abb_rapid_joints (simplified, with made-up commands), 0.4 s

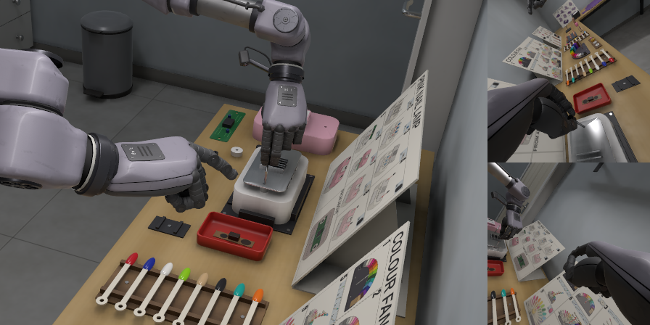R joints -34 23 127 66 -38 -53, 329 -200 292, 35 33 -88, 64 60 48, 0, tips 32 78 95, 26 110 122, 5 41 64, -11 37 59, -27 36 54. L joints -9 7 95 44 -77 -80, 330 214 133, 0 0 -100, -26 96 0, 5, tips 15 -38 125, 22 -59 125, 5 -56 126, -12 -43 56, -28 -40 51. Torso joints 700. Base. Camera 540 -801 759, -21 82 -53, 95 30 10
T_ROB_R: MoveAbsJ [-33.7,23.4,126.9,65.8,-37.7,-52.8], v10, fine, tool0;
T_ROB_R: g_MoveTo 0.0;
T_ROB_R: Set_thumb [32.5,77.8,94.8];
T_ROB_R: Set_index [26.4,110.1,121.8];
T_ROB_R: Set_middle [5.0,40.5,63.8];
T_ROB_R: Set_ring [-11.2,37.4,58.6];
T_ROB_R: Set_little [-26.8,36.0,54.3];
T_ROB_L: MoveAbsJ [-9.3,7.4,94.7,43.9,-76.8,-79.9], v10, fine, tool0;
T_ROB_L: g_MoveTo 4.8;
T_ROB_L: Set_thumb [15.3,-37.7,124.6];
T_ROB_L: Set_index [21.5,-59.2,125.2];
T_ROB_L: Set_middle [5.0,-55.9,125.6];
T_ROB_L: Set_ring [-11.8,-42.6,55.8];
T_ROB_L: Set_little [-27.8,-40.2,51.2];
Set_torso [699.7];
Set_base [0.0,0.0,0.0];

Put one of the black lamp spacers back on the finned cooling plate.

T_ROB_R: MoveAbsJ [-33.7,23.5,126.9,65.8,-37.7,-52.8], v10, fine, tool0;
T_ROB_R: Set_thumb [32.4,78.6,94.7];
T_ROB_R: Set_index [26.7,110.2,121.7];
T_ROB_R: Set_middle [5.0,40.5,63.7];
T_ROB_R: Set_ring [-11.1,37.2,58.4];
T_ROB_R: Set_little [-26.7,36.0,54.2];
T_ROB_L: MoveAbsJ [-8.6,7.1,91.6,44.0,-75.2,-81.7], v40, fine, tool0;
T_ROB_L: g_MoveTo 0.0;
T_ROB_L: Set_thumb [17.3,-57.4,116.6];
T_ROB_L: Set_index [20.5,-48.2,121.2];
T_ROB_L: Set_middle [5.0,-47.3,121.1];
T_ROB_L: Set_ring [-11.6,-42.7,55.7];
T_ROB_L: Set_little [-27.4,-39.5,50.8];
Set_base [0.0,-0.1,0.0];
